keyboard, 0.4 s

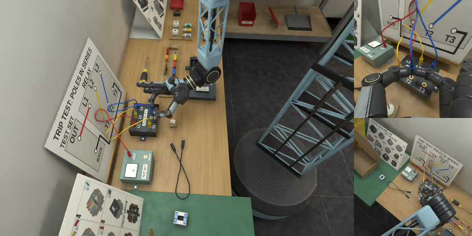R -97 773 528, -82 40 -42, -45 1 89, 4, tips 0 -17 159, 30 122 159, 0 11 161, -30 123 159. Camera 872, 1 85 53, 100 -1 0

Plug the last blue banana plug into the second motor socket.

> f1 x4 thumb 0 -6 5 middle 0 6 5
